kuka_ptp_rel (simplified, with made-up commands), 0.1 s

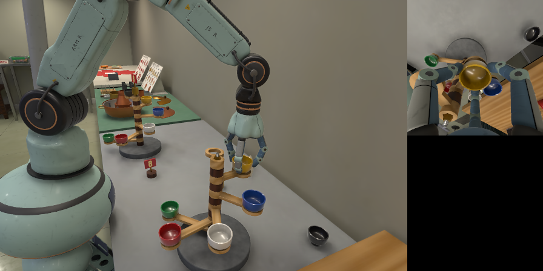R joints 29 24 102 4 50 44, 420 -238 261, -1 1 -100, 24 -97 -1, 49, tips 0 -34 146, 29 16 146, -27 15 146. Torso joints 301. Base. Camera 73 -714 595, 40 83 -40, 91 -42 2

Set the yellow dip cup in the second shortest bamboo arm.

PTP_REL {A1 0.01, A2 0.26, A3 0.02, A4 0.02, A5 -0.27, A6 -0.03}
GRIP(34.7)
